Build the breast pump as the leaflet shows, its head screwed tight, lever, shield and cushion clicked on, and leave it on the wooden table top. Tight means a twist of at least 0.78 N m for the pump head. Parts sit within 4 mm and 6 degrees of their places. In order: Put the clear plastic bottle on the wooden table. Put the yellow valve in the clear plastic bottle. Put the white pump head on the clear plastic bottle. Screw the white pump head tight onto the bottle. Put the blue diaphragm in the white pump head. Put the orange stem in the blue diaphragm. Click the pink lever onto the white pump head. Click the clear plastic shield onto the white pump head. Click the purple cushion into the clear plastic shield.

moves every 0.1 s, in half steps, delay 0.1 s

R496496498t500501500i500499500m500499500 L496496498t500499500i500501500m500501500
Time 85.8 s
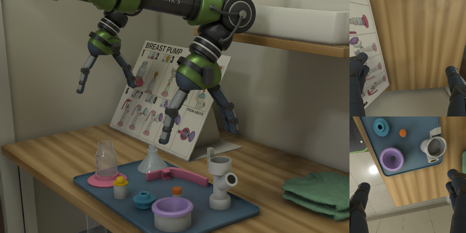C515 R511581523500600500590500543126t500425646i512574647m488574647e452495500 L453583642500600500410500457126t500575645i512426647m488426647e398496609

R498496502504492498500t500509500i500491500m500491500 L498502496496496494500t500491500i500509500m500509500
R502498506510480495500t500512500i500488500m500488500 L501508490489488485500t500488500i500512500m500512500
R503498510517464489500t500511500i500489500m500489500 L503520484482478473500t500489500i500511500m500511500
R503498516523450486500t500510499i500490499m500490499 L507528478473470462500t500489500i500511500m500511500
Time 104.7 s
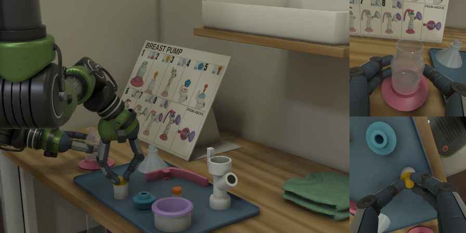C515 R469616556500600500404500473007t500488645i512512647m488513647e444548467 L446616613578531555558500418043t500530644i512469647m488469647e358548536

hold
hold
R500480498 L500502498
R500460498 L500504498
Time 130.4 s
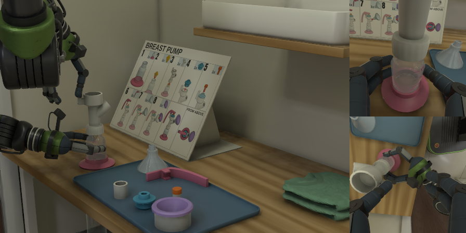C515 R433579600500600499435500424055t500465645i512538646m488538646e437540504 L447617613579528555557501418043t500530644i512470646m488470646e359548538

R499502566
R516502565t500495500
R534502558
R549502545t500495500
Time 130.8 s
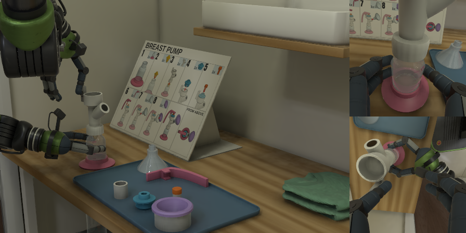C515 R433579609501600499435500424056t500464645i512538646m488538646e436536512 L447617613579528555557501418043t500530644i512470646m488470646e359548539

R562502528t500495500
R568502509t500494500
R569502489
R560502470
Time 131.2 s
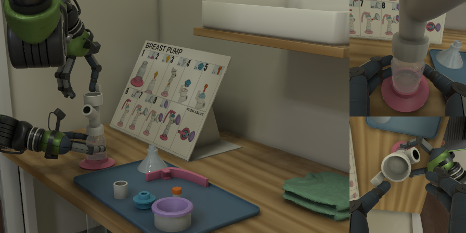C515 R441579615500600499435500424059t500461645i512538646m488538646e439534517 L447617613579528555557501418043t500530644i512470646m488470646e359548539

R551502453
R534502440
R519502433
R497502434t500500501
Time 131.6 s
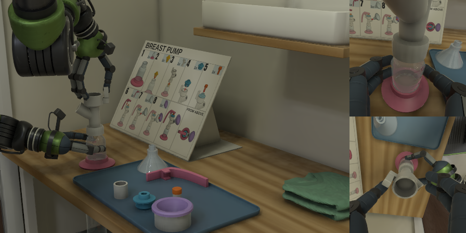C515 R449579609500600500436500424063t500458645i512538646m488538646e442537511 L447617613579528555557501418043t500530644i512470646m488470646e359548538

R478504438t500502500
R459504449t500504500
R446504464t500506500
R437502482t500507500
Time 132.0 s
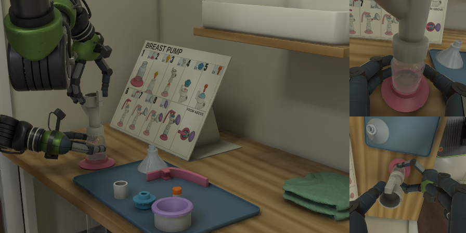C515 R447579599500600500436500424065t500455646i512538646m488538646e442541502 L447617613579528555557501418043t500530644i512470646m488470646e359548538

R434502501t500508500
R438502522t500508500
R447502538t500508500
R460502551t500507500
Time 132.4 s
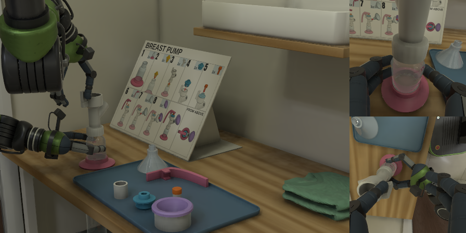C515 R437580598501600500435500424062t500459646i512538646m488538646e439541501 L447617613579528555557501418043t500530644i512470646m488470646e359548538

R474502556
R488500551
R501500542t500499500
R505494520t500497500
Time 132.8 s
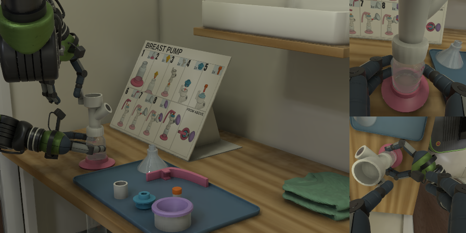C515 R432580606501600499435500424053t500467646i512538646m488538646e436538509 L447617613579528555557501418043t500530644i512470646m488470646e359548539

R500482494t500495500
R498474476t500494500
R500474468t500495500
R516482475
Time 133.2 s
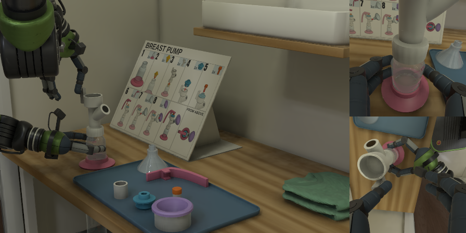C515 R432578607500600500435500424057t500463646i512538646m488538646e436537510 L447617613579528555557501418043t500530644i512470646m488470646e359548538

R539492491500504500500
R557498512500506500500
R568500533500506500500
R567498547500506500500
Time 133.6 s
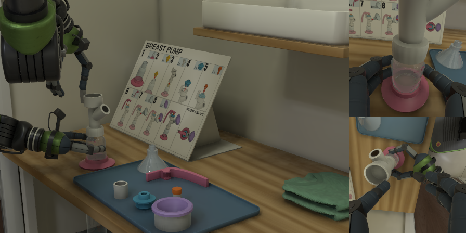C515 R436575604500600500434500425059t500461645i512538646m488538646e438538508 L447617613579528555557501418043t500530644i512470646m488470646e359548539

R559498552
R543498543500504500500
hold
R509504511
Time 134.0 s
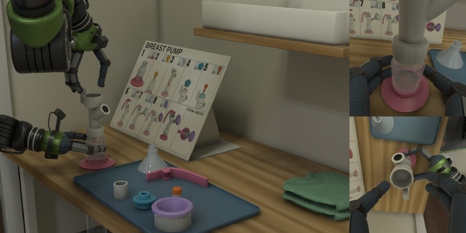C515 R446575612500600500432500427059t500461645i512538646m488538646e441535515 L447617613579528555557501418043t500530644i512470646m488470646e359548538

R502514502
R502526500
R502536500
R502540500
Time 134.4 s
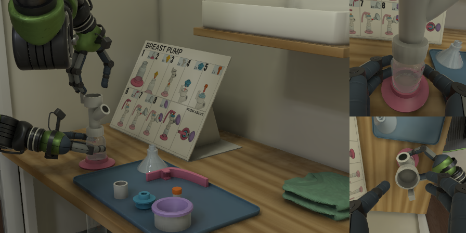C515 R447577613500600500432500427059t500461645i512538646m488538646e441534516 L447617613579528555557501418043t500530644i512470646m488470646e359548538

R500538500
R500530500
hold
hold
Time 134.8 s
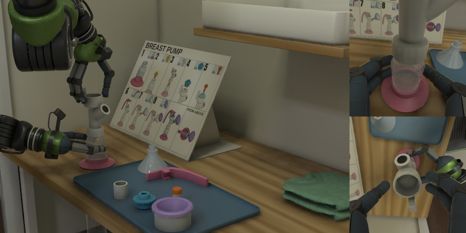C515 R447583613500600500432500427059t500461645i512538646m488538646e441535515 L447617613579528555557501418043t500530644i512470646m488470646e359548538

hold
Rt500505500i500495500m500495500
hold
Rt500505500i500495500m500495500
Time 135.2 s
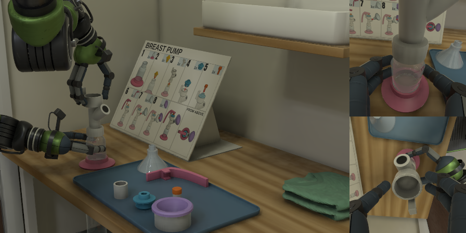C515 R447584613500600500432500427055t500463646i512536646m488536646e441535515 L447617613579528555557501418043t500530644i512470646m488470646e359548538

Rt500505500i500495500m500495500
Rt500505500i500495500m500495500
Rt500505500i500495500m500495500
Rt500499500i500495500m500495500
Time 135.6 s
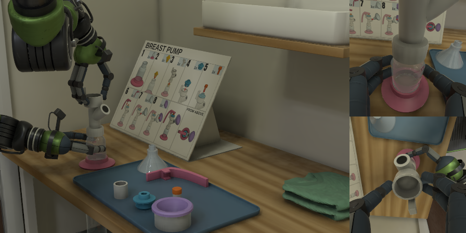C515 R447584613500600500432500427045t500468646i512530646m488530647e441535515 L447617613579528555557501418043t500530644i512470646m488470646e359548538

Rt500499500i500495500m500500501
Ri500495500m500501500
Rt500509498i500496499m500495499
Rt500523493i500486496m500483495
Rt500535486i500476491m500474491
Rt500537483i500473489m500472489
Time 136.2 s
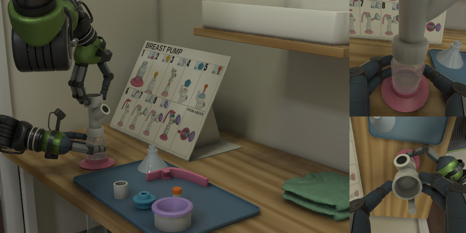C515 R447584613500600500432500427041t500469645i512526646m488528647e441535515 L447617613579528555557501418043t500530644i512470646m488470646e359548538

Rt500536484i500472489m500471489
hold
hold
R500498498500514500500
R500498498500526500500
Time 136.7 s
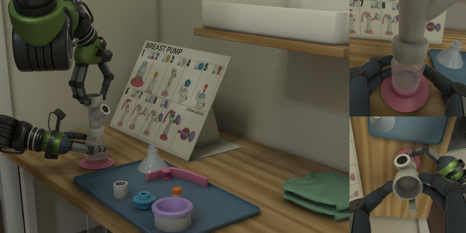C515 R447584613500600500431500427039t500470644i512526646m488527646e441535515 L447617613579528555557501418043t500530644i512470646m488470646e359548538

R500498498500538500500
R500498498500542500500
R498498498500544500500
R498498500500542498500
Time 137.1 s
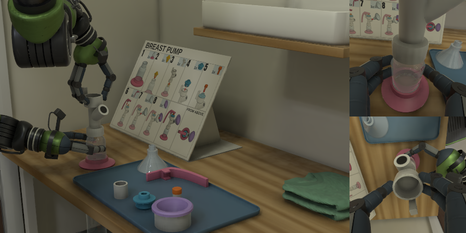C515 R447584613500600499418499443039t500470644i512526646m488527646e440533517 L447617613579528555557501418043t500530644i512470646m488470646e359548538

R498500500500538498500
R498498500500534500500
R500498500500530500500
R500498500500528500500
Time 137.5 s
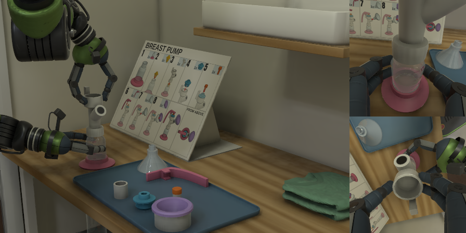C515 R447584613500600500408500462039t500470644i512526646m488527646e439531521 L447617613579528555557501418043t500530644i512470646m488470646e359548538

R500498500500526500500
R500498500500526500500
R500498500500526498500
R500498500500526498500
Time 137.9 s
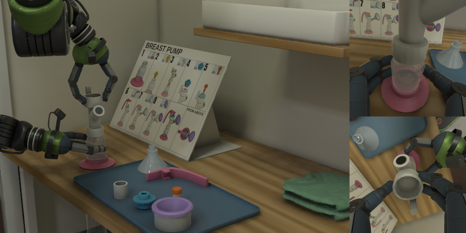C515 R447584613499600499403499475039t500470644i512526646m488527646e439529523 L447617613579528555557501418043t500530644i512470646m488470646e359548538

R500498500500522498500
R500498500500518500500
R500498500500514500500
R500498500500514500500
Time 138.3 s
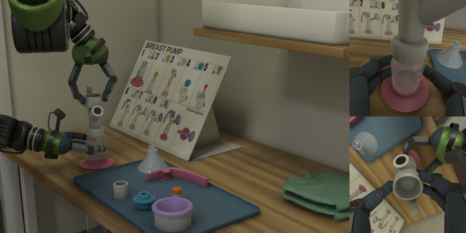C515 R447584613500600499401500484039t500470644i512525646m488527646e438528525 L447617613579528555557501418043t500530644i512469646m488469646e359548539

R500498500500514500500
R500498500502514500500
R500498500502512500500
R500498500500512500500
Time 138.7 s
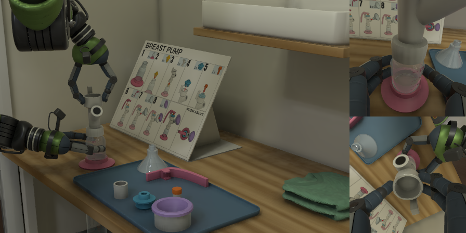C515 R447584613500600500401500489039t500470644i512525646m488527646e438527526 L447617613579528554556501417043t500529644i512469647m488469646e359548539

R500498500500514500500
R500498500500514498500
R500498500500514498500
R500498500500514500500
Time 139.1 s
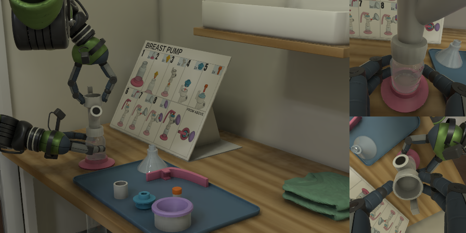C515 R447584613500600500400500493039t500470644i512525646m488527646e438527527 L447617613579528554556501417043t500529643i512469647m488469647e359548539

R502498500500514500500
R502498500500516500500
R500500500500498500500 L500500500500500500500
hold
